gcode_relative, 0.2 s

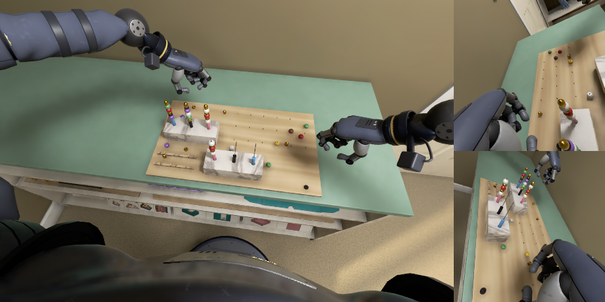R 404 -221 161, -6 4 -100, 57 82 0, 11, tips 18 28 107, 17 65 108, 7 44 74, -10 40 66, -22 39 59. L 564 176 170, -6 -4 -100, -50 87 0, 13, tips 18 -27 106, 17 -67 108, 6 -44 74, -10 -40 66, -21 -39 59. Base. Head 8 60. Camera 117 10 609, 50 7 -86, 14 -99 0

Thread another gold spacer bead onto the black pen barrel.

T1 G91 G1 X0.0 Y0.0 Z0.0 A0.0 B0.0 C0.0 S11.0
T2 G91 G1 X28.2 Y13.9 Z-30.3 A-0.1 B0.0 C-3.8 S13.1
